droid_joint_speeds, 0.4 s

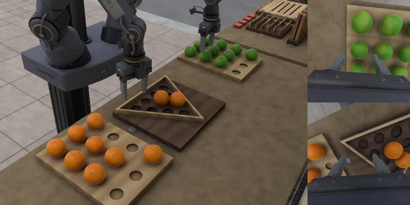R joints -24 33 -13 119 -22 35 47, 382 -133 107, 0 0 -100, 26 97 0, 70. L joints 21 24 -7 112 -25 38 -7, 377 378 97, 0 0 -100, -1 100 0, 70. Torso joints 543. Base. Camera 952 -806 701, -48 66 -58, 79 61 3

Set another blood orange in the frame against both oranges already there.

[0.40, -0.36, -0.32, 0.31, -0.05, -0.18, -0.11, 0.36, 0.00, 0.00, 0.00, 0.00, 0.00, 0.00, 0.00, 0.36, 0.000, 0.000, 0.000, 0.000]
